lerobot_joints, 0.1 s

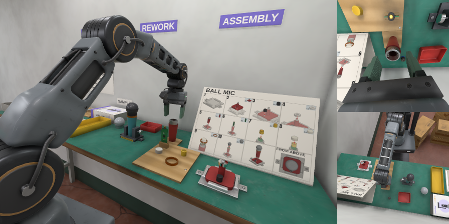R joints 12 33 72 0 74 -12, 586 -110 139, 0 -1 -100, -1 100 -1, 61. Torso joints 377. Base. Camera -63 -305 319, 92 31 -25, 34 -94 7
{"j1.pos": 11.7, "j2.pos": 33.5, "j3.pos": 72.0, "j4.pos": -0.4, "j5.pos": 74.3, "j6.pos": -12.2, "grip.pos": 64, "t1.pos": 377.2, "forward.pos": 0.0, "left.pos": 0.0, "turn_left.pos": 0.0}

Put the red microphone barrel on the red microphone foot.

{"j1.pos": 11.7, "j2.pos": 33.7, "j3.pos": 73.1, "j4.pos": -0.4, "j5.pos": 72.8, "j6.pos": -12.1, "grip.pos": 64, "t1.pos": 377.3, "forward.pos": 0.0, "left.pos": 0.0, "turn_left.pos": 0.0}
